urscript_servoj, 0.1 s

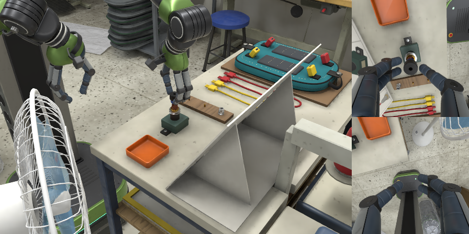R joints -5 8 102 40 -100 110, 512 -111 165, 0 0 -100, -7 -100 0, 28, tips 0 -23 145, 12 22 147, -12 22 147. L joints -11 49 28 -1 -116 -2, 637 116 111, 1 -1 -100, -98 22 -1, 34, tips 0 26 146, 12 -25 147, -12 -25 147. Torso joints 790. Base. Camera 1241 -461 647, -58 56 -59, 70 72 -1
servoj([-0.0941, 0.1418, 1.7859, 0.6979, -1.7393, 1.9201]) # right
rq_move(199) # right
set_thumb([0.000, -0.023, 0.145]) # right
set_index([0.012, 0.022, 0.147]) # right
set_middle([-0.012, 0.022, 0.147]) # right
servoj([-0.1855, 0.8513, 0.4869, -0.0142, -2.0243, -0.0411]) # left
rq_move(187) # left
set_thumb([0.000, 0.026, 0.146]) # left
set_index([0.012, -0.025, 0.147]) # left
set_middle([-0.012, -0.025, 0.147]) # left
set_torso([0.790])
set_base([0.000, 0.000, 0.0000])

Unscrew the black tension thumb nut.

rq_move(198) # right
servoj([-0.2543, 0.7617, 0.6579, -0.4031, -1.9921, -0.6522]) # left
set_thumb([0.000, 0.026, 0.145]) # left
set_index([0.012, -0.024, 0.147]) # left
set_base([0.000, 0.000, 0.0002])
